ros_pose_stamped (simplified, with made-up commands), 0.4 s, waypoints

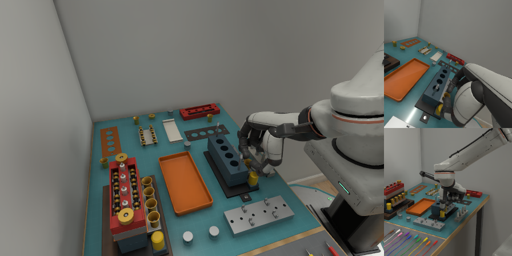R 501 79 57, 19 -2 -98, 16 -99 5, 5, tips 25 47 154, 26 83 156, 9 64 90, -14 61 80, -31 59 72. Base. Camera 713 451 462, -13 -80 -59, -99 15 1
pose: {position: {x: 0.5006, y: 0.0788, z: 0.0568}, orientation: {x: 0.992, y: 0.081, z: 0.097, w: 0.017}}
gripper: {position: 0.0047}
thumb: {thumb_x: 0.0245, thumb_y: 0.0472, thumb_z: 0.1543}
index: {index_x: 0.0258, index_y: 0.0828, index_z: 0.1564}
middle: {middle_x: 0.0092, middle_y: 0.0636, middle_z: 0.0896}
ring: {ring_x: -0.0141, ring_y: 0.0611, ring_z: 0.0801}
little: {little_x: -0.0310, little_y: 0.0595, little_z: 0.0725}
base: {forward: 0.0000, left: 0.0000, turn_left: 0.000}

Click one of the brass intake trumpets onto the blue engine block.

pose: {position: {x: 0.4988, y: 0.0786, z: 0.0384}, orientation: {x: 0.992, y: 0.081, z: 0.094, w: 0.018}}
gripper: {position: 0.0000}
thumb: {thumb_x: 0.0265, thumb_y: 0.0672, thumb_z: 0.1453}
index: {index_x: 0.0288, index_y: 0.0638, index_z: 0.1464}
middle: {middle_x: 0.0091, middle_y: 0.0641, middle_z: 0.0891}
ring: {ring_x: -0.0142, ring_y: 0.0613, ring_z: 0.0798}
little: {little_x: -0.0310, little_y: 0.0595, little_z: 0.0723}
base: {forward: 0.0000, left: 0.0001, turn_left: 0.000}
